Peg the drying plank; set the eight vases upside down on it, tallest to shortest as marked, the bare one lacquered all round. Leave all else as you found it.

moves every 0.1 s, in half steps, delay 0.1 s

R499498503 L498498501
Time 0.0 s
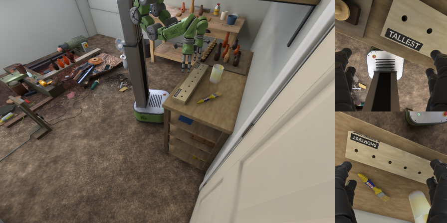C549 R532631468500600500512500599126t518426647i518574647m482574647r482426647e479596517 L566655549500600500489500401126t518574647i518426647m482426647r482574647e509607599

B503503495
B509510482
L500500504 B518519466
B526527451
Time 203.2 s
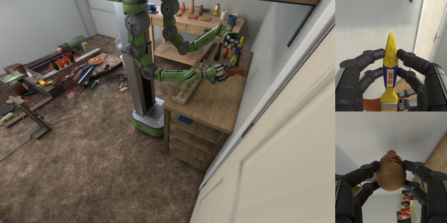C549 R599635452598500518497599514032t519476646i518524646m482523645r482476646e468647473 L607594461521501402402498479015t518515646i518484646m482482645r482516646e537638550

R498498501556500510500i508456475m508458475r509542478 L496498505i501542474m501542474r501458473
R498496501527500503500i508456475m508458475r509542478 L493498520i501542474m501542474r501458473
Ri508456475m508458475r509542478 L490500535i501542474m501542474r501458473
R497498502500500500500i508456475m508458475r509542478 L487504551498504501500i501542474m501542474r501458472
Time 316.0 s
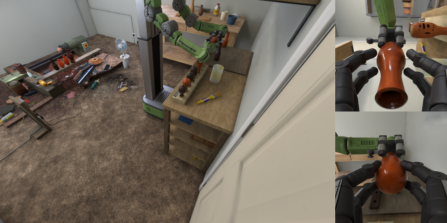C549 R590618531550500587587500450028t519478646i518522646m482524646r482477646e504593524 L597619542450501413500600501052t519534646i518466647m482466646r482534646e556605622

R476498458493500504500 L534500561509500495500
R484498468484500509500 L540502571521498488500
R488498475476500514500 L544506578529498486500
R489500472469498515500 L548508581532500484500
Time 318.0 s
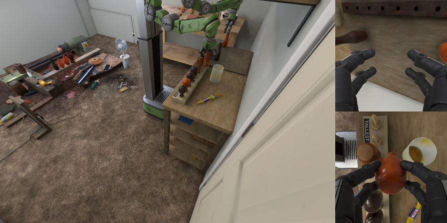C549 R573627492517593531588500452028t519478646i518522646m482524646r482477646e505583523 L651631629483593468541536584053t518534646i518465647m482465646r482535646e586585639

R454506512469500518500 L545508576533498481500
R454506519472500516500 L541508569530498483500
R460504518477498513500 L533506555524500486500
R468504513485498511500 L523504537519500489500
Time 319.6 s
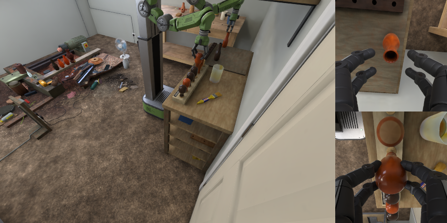C549 R559629495500600500588500452028t519478646i518522646m482524646r482477646e496587535 L666635652500600500543501590053t518534646i518465647m482465646r482535646e591587641

R497500499i501467485m501466484r501534484
Ri501467485m501466484r501534484
R497500499i502467485m502466484r502534484 L495500498
R496508500i502467485m502466484r502534484 L495512498
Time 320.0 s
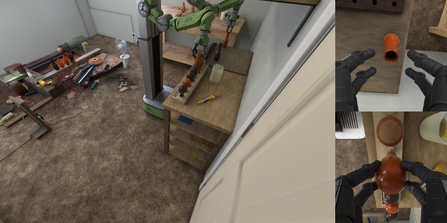C549 R559629495500600500588500452028t519478646i518522646m482524646r482477646e496587535 L666635652500600500543501590053t518534646i518465647m482465646r482535646e591588641

R497518502i502467485m502466484r502534484 L495528498501500497500
R498528501i502467485m502466484r502534484 L495546498
R497536499498500501500i502467485m502466484r502534484 L497560499
R497542499i502467485m502466484r502534484 L497568499
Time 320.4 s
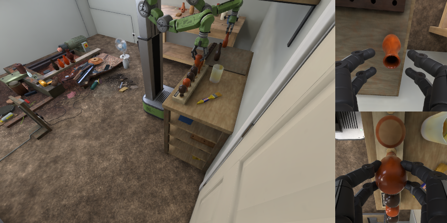C549 R559633495500600500588500452028t519478646i518522646m482524646r482477646e496589535 L665641652500600500543500590053t518534646i518465647m482465646r482535646e589590641

R497540499500500500500i502467485m502466484r502534484 L497566499t500498500i500503500m500503500r500498500
R497534499i502467485m502466484r502534484 L497556499t500496500i500505500m500505500r500495500
R497526499t499517493i501474489m501473489r501526489 L497542499t500496500i500505500
R497518499t500506498i501491497m501490497r501509497 L496532500t500496500i500505500m500505500r500495500
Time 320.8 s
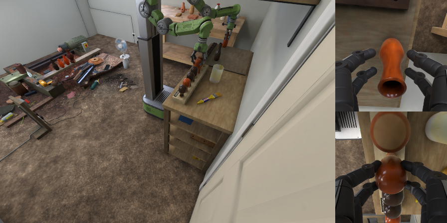C549 R559642495499600500588501452028t519478646i518522646m482524646r482477646e495593536 L665656652500600500543500590049t518532646i518468647m482467646r482533646e588592641

R497514499t500499500i500501500m500501500r500499500 L496524500t500496500i500505500m500505500r500495500
R496508500t500499500i500501500 L497510499t500496500i500505500m500505500r500495500
Rt500499500i500501500m500502500r500499500 Lt500496500i500505500m500505500r500496500
Rt500498500i500501500m500502500r500499500 Lt501500500i500501500m500501500r500499500
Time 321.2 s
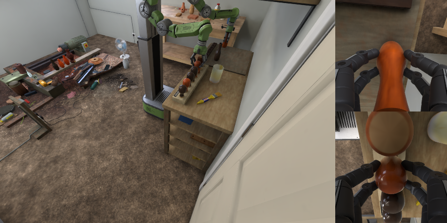C549 R559645495499600500588501452032t520476646i518524646m482525646r482475646e495594536 L665661652500600500543500590039t518528646i518473647m482473646r482527646e588592641

Rt500495500i500506500m500505500r500495500 Lt500491498i500514496m500514496r500486496
Rt499488500i500513500m500511500r500488500 Lt500481494i500527490m500527490r500473490
Rm500509500 Lt500475490i500536483m500535484r500464484
Ri500507500r500493500 Li500535484
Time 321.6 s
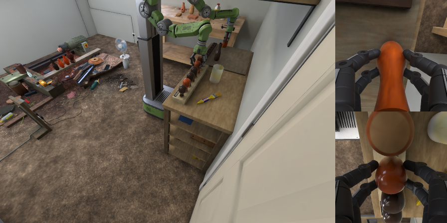C549 R559645495499600500588501452044t519470646i518530646m482531646r482470646e495594536 L665661652501600500543500590034t518526646i518475646m482476646r482525646e588592641

Ri500502500r500498500 Lm500533485r500466485
hold
Lt499478491
R497496499 L497496499
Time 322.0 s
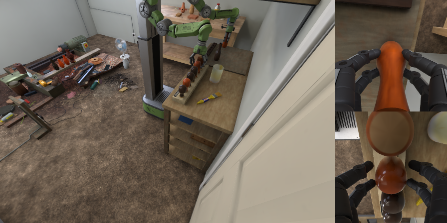C549 R559645495499600500588501452057t519463646i518537646m482536646r482463646e495594536 L665661652501600500543500590032t519524646i518476646m482476646r482525646e588592641

R497484499 L497484499
R497468499t500502500i500498500m500498500r500502500 L496468498
R499452498502500499500t500506500i500491499m500491499r500509499 L491458496497500502500
R497446499503500498500t500501500i500498500m500498500r500502500 L484454488491500505500
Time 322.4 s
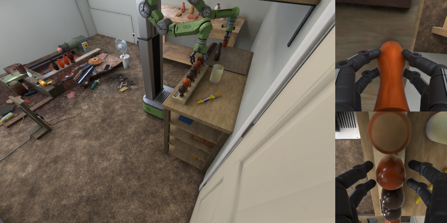C549 R559642495499600500588501452057t519464646i518537646m482536646r482464646e495593536 L665658652501600500543500590032t519524646i518476646m482476646r482525646e588592641

R498458501510500494500t500507500i500490499m500490499r500510499 L467458475484500509500
R501472502517500490500t500499501i500503501m500503501r500497501 L450466460477500513500
R504480502524500486500 L437472446474500515500
R506484506528500484500 L430476436472502516500
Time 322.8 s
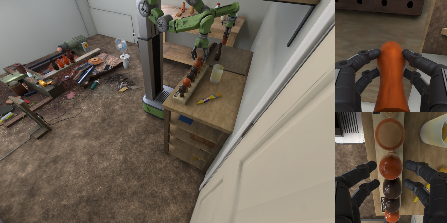C549 R559633496503600507588500452044t519469646i518529646m482529646r482471646e495588534 L659650646495599489543512590032t519524646i518476646m482476646r482525646e585594641

R510484510531500482500t500498500 L427480431470502517500
R514484513533500481500e507492480 L427480431470502517500e485504497
R515486514531500482500 L430480429470502517500
R516490516531502482500 L432480428469502518500
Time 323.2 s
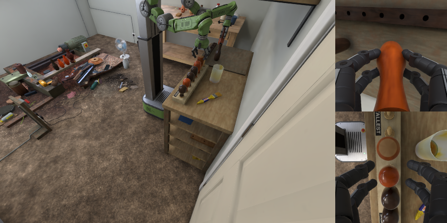C549 R563629498516594529588500452053t519466647i518534647m482534647r482466647e496584531 L643645632484594469541535584032t519524646i518476646m482476646r482525646e578597639

R516490516533502481500 L433480426469502518500i501532485m501531486r501467485
R517488518533500481500 L436476424469500518500
R518490520531500482500 L440474422467500519500
R520492519531502482500 L443474420467502519500
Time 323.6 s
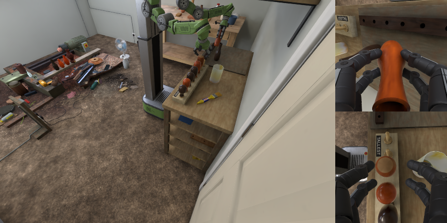C549 R567626503528582551588500452053t519465647i518534647m482534647r482466647e497583527 L629641615474582450536557574028t519522645i518478646m482478646r482523646e569594637

R520492519530502481500 L445474419467502519500
R520490519532500480500 L448474417466502517500
R518492520533500481500 L450474416466502517500
R520492519531502482500 L452474415469502518500t499481493i501532485m501531485r501467484
